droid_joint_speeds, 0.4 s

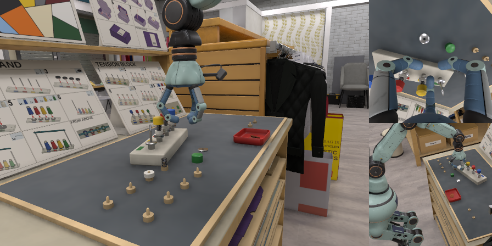R joints 3 27 89 1 53 -97, 524 -27 92, 0 1 -100, -5 100 1, 34, tips 0 -25 132, 22 12 132, -22 12 133. Torso joints 156. Base. Camera 228 502 221, 48 -85 -21, -87 -49 -4

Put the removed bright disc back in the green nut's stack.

[0.16, 0.04, 0.28, 0.05, -0.32, -0.83, 0.76, 0.000, 0.000, 0.000, 0.000, 0.000, 0.000, 0.000, 0.000, 0.000, 0.000, 0.000, 0.000, 0.000]
